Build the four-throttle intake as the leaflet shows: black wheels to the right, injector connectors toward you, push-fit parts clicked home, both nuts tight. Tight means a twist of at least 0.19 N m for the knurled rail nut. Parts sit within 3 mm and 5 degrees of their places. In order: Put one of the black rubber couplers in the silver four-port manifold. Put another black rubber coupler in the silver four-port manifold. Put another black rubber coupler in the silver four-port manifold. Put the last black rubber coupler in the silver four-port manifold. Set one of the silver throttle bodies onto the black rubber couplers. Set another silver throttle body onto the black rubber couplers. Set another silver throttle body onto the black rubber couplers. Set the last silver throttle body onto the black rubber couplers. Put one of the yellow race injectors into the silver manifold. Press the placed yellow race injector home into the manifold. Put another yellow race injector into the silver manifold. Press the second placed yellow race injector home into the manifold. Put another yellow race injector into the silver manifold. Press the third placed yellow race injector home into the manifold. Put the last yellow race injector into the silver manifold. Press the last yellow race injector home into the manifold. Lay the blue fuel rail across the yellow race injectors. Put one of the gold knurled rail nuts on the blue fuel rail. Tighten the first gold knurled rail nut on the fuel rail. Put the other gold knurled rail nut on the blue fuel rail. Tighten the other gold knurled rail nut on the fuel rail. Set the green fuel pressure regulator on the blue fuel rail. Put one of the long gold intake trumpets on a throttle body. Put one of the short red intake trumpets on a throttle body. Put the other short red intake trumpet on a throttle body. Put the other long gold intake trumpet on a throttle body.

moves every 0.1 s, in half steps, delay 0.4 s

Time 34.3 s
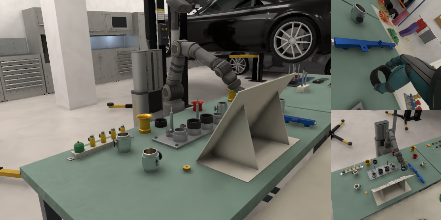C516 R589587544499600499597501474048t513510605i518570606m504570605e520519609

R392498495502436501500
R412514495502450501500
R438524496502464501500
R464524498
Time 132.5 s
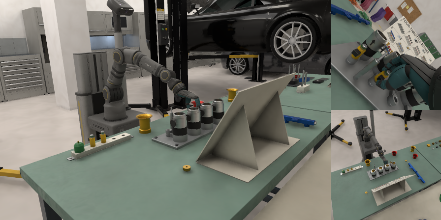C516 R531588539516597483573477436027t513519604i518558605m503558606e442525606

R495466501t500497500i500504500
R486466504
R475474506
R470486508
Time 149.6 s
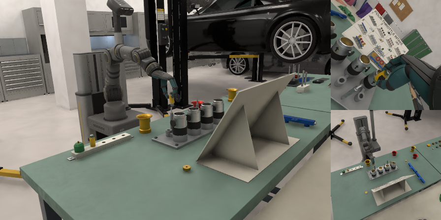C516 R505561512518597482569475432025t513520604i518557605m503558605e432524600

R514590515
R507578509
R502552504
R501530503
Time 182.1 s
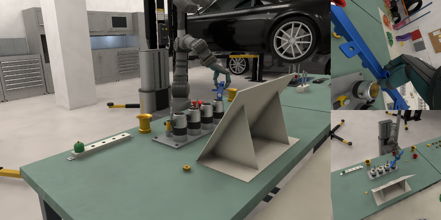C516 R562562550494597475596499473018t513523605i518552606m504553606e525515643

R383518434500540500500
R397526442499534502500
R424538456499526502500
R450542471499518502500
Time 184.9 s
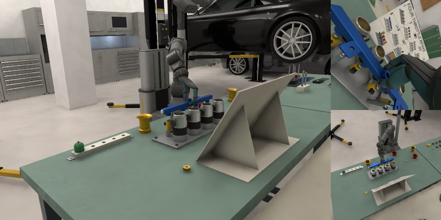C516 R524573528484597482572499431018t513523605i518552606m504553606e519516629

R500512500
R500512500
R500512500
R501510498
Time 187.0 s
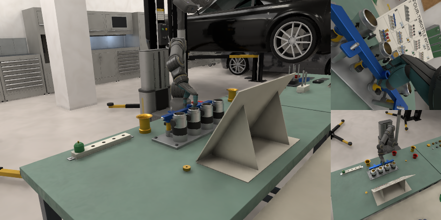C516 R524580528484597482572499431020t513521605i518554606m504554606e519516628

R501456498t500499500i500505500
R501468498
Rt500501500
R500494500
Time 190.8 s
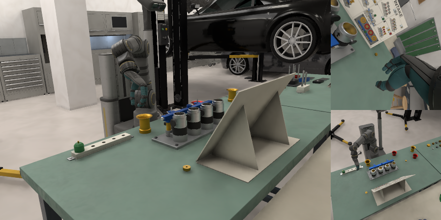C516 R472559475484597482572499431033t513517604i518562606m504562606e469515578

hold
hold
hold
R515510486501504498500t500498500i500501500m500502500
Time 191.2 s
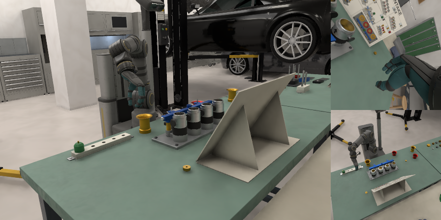C516 R471558474484597482572499431033t513517604i518562606m504562606e467515576

R532522473504508498500
R553540452505514496500
R571554438506520494500
R586564425508526491500
R594570418509532489500
R599574414510536487500
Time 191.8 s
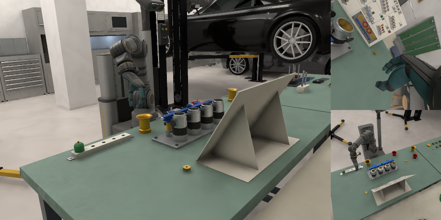C516 R472559473484597482571499430034t513516604i518562606m504563606e466516575

R602576414509540484500
R603578412507540483500
R602578414506538485500
R598578416505536487500
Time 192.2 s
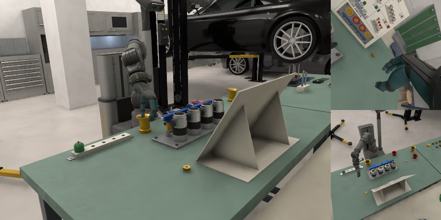C516 R483567464486598488563500422036t513515604i518563606m504564606e466518564

R591578424505532487500
R573574439502526489500
R554568455501518491500
R531546474
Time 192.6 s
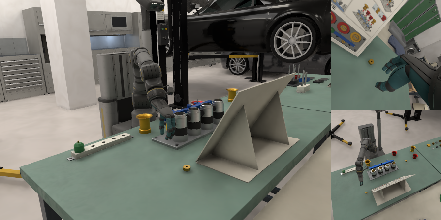C516 R500581449493600497543500410036t513515604i518563606m504564606e471526548

R515526486
hold
hold
R500500500
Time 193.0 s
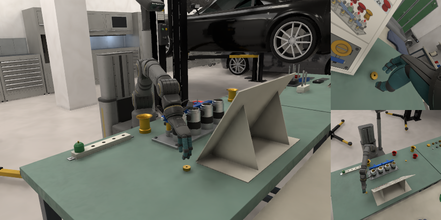C516 R513593438499600500529501404036t513515604i518563606m504564606e480537537

hold
hold
R499506502500502500500
R499516502
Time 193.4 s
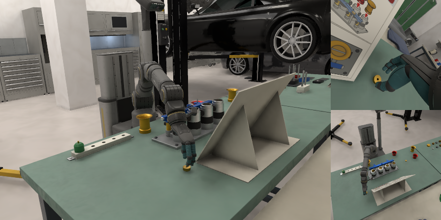C516 R515596437500600500527500404036t513515604i518563606m504564606e481539535

R499528502
R497538501t500503500i500495500m500496500
R498534499t500505500i500493500m500494500
R498526499t500505500
R500514500t500505500i500493500m500494500
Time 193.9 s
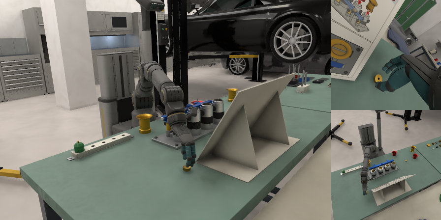C516 R515597437500600500527500404036t513515604i518563606m504564606e481539535

Rt500504500i500493500m500494500
Rt500504500i500493499m500494499
Rt500504500i500494499m500494499
Rt500501500i500497500m500498500
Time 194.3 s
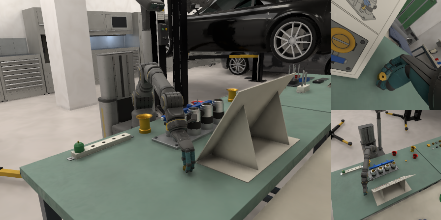C516 R514602437500600500527500404026t513519604i518557606m504559606e481540535

Rt500506498i499495498m500499499
Rt501512497i499492498m500497499
Rt501515496i499490496m500496498
hold
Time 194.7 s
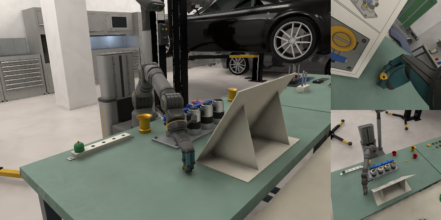C516 R515603437500600500527500404019t513521605i518551606m503553605e481540534

Rt501515496i499490496m500495498
R500496500i499490497
R498480503
R497458510
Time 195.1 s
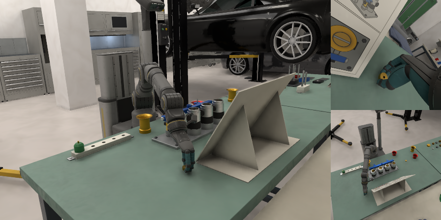C516 R515603437500600500527500404017t513522604i518550606m503553605e481540534

R491430523
R486406536
R482388550
R479380560
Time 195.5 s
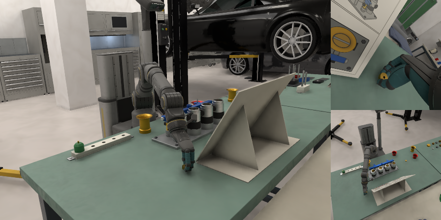C516 R514601437500600500527500404016t513523604i518550606m503553605e481540535

R476376565
R476378565502500501500
R477388559
R482406550
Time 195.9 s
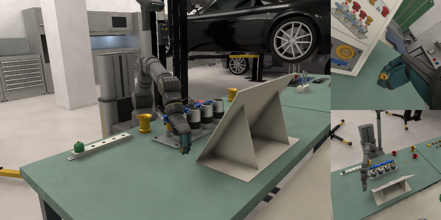C516 R512587443500600500527500404016t513523604i518550606m503553605e479533540

R487438534
hold
R496486507
hold
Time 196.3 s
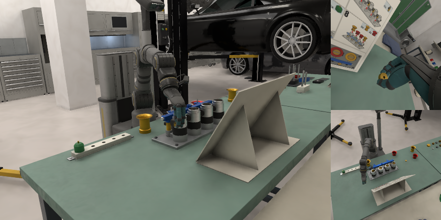C516 R509569452500600500527500404016t513523604i518550606m503553605e476525551

hold
hold
B499500500
B492505500
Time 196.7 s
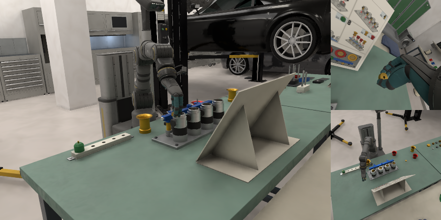C516 R508563456500600500527500404016t513523604i518550606m503553605e475522555

R500500500 B479513500
B467521501
B459525501
B457526501
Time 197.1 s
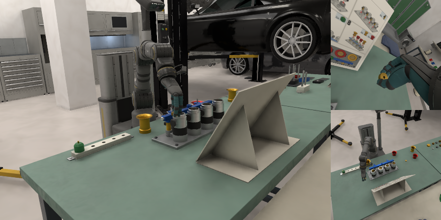C516 R507563456500600500527500404016t513523604i518550606m503553605e475522555

B461524501
R501500498 B472517501
B486509500
hold
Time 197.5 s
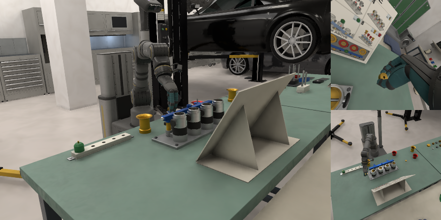C516 R504563473500600500527500404016t513523604i518550606m503553605e472522569

hold
hold
hold
hold
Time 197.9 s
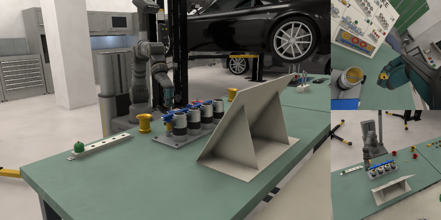C516 R501563485500600500527500404016t513523604i518550606m503553605e468522583

hold
R502500517500478500500
R503502534500456500500
R504502549500436500500
R504502553500426500500
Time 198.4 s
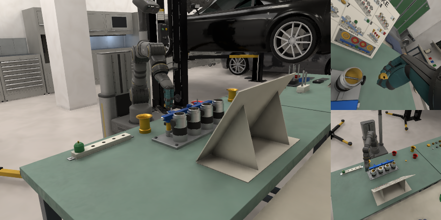C516 R501563484500600500527500404016t513523604i518550606m503553605e468522583

R505502551500422500500
R504500549501420498500
R503502546501418498500
R504502544501418498500
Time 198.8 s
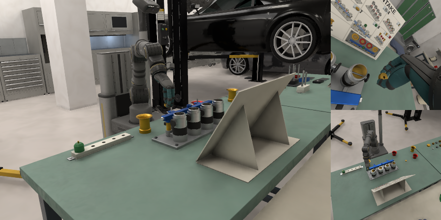C516 R502563488500600500544500410016t513523604i518550606m503553605e466521586

R505502542501416498500
R505500542501416498500
R504500541501416498500
R503502543502418501500
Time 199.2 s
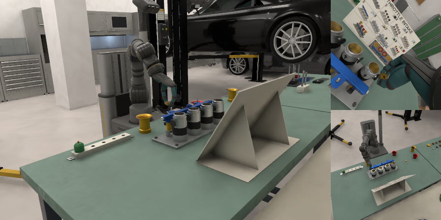C516 R502563496500600500577500436016t513523604i518550606m503553605e463520587

R501502545502418501500
R503504546502418501500
R504506549503418499500
R504510549503418499500
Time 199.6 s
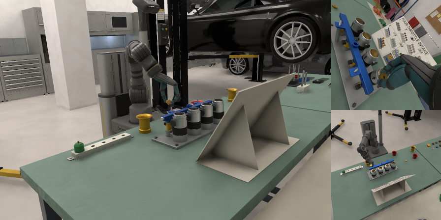C516 R503564503500600500597500476016t513523604i518550606m503553605e461522583

R504520544502424501500
R502528536500436500500
R502524524500456500500
hold
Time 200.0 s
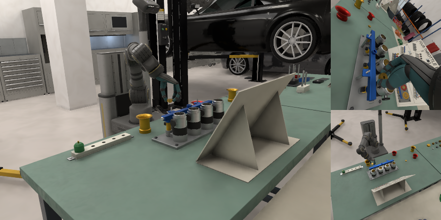C516 R503564510500600500598500521016t513523604i518550606m503553605e460525577

hold
hold
hold
Rt500515496m501496499
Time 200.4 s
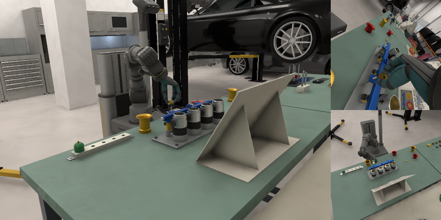C516 R504568517500600500584500555016t513523604i518550606m503553605e461527574

R500500500
R501508503
R501514505
R502514504
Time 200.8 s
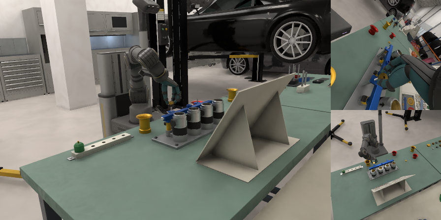C516 R504568517500600500581500558016t513523604i518550606m503553605e461528574

hold
hold
hold
hold
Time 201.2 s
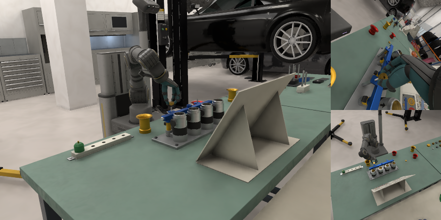C516 R504569518500600500581500558016t511523604i518550606m504553606e461527574

R500500500
Rt503514496m500495498
R500502500
R500504500
R500506500
R500508500
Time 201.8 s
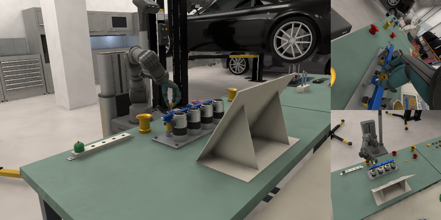C516 R504571518500600500581500558016t511523604i518550606m504553606e461527574

R500510500
R500510500
R500512500
R500512500
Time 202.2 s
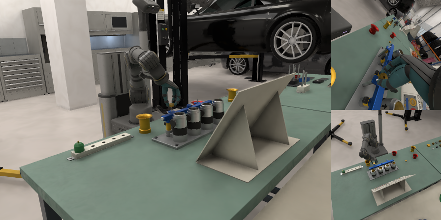C516 R504571518500600500581500558016t512523604i518550606m504553606e461527574

R500512500
R500510500
R500508500
hold
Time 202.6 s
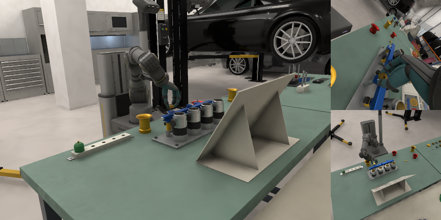C516 R504573518500600500581500558016t512523604i518550606m504553606e461527575

hold
hold
R500500496500508500500t502516495
R501502494500522500500
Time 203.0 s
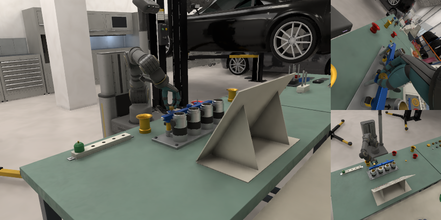C516 R504575518500600500581500558016t512523604i518550606m504553606e461527575

R501502494500562500500
R502502497500604500500i499489496
R502500497500638500500
R502500497500656500500
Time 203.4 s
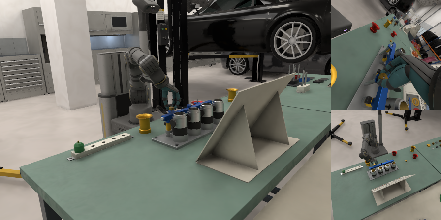C516 R504575518500600500583500557016t512523604i518550606m504553605e461527575

R500500496500662500500
R500500496498660499500
R498500496498652499500
R498500496497642498500
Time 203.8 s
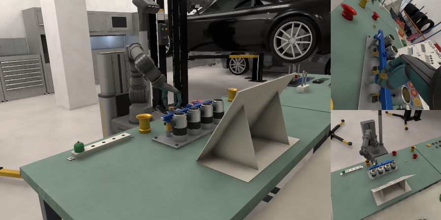C516 R505575518499600500600501506016t513523604i518550606m504553605e460521585

R499500497496632500500e522498557
R499500497497628501500
R499500497497626501500t501513496i500487495m500493498
R499502497499632502500
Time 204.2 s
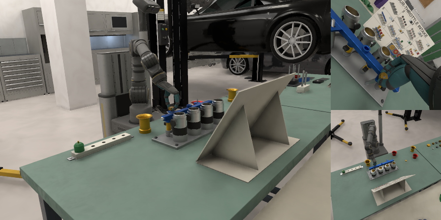C516 R505575518499600502570502428016t513524604i518551606m504554606e463515606

R498500496497638501500
R498498496496648502500
R496496495495656504500
R495496497495660504500t503512497m500491497
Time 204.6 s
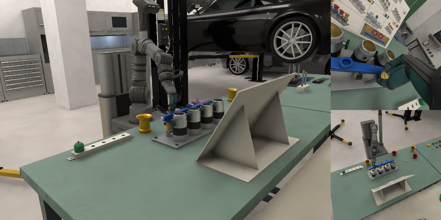C516 R505575517500600502507502400016t512525604i519551606m503555606e466515612

R497498498497662505500
R497500501499638506500e550572379
R499500502501604505500
R498500503501574505500e538542451
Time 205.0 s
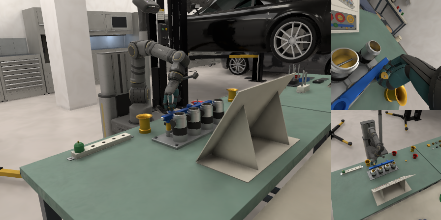C516 R505575516502600502434503424016t512525604i520551606m503555606e465517596

R501500503501556503500
R501500503502550501500t502514496e539520486
R501500503502546501500m501493497e549516499
R501502503502546501500e565514512
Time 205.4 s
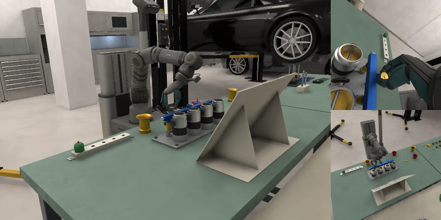C516 R504575516501600500401501486016t513524604i519550606m503554606e471527576

R501498503502536501500t501507498i499494498m500496499e563512519
Rt500501500i500501500m499500500
R503498502500504500500t500499500m499501500
R503498502500492500500t500499500i500502500m500502500
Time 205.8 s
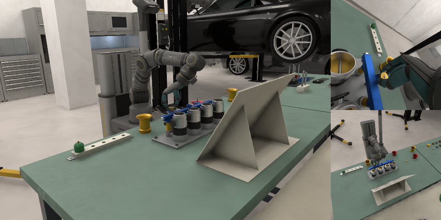C516 R504575516500600500401500513015t513524604i519550606m503554606e477530573

R503498502500462500500t500498500i500502500m500502500
R503498499500418500500t500497500i500502500m500503500
R502498501502376501500t500494500i499509499m501507499
R502498501502350501500t500496500i499510499m501505499
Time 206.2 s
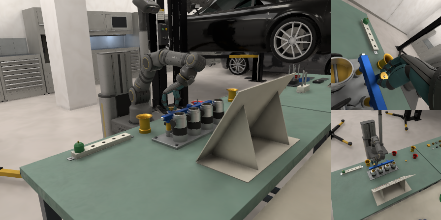C516 R504575516500600500403500524019t513523604i520552606m502555606e484532575

R503498502500340500500i498507499
R502498504500336500500i499502500
R502498504499338502500i499499500
R500498504499340502500
